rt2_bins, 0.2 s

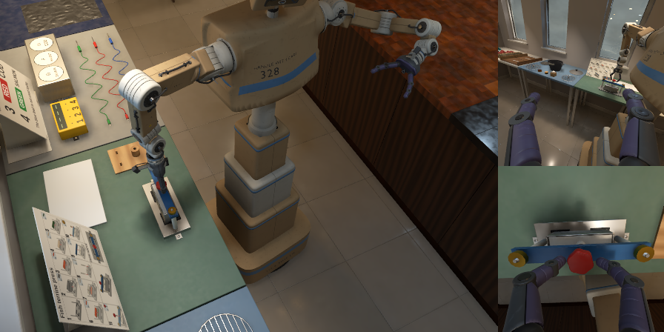R 71 -528 159, 0 0 -100, -97 26 0, 47, tips 0 -32 146, 0 32 147. L 348 301 449, 17 -97 -14, -96 -20 19, 126, tips 0 75 146, 0 -74 147. Base. Camera 1051 -881 1528, -49 38 -78, 59 81 3

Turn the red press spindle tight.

0 128 128 128 128 129 217 159 128 128 128 128 128 128 128 128 128 128 128 128 0 128 128 128 128 128 128 128 128 128
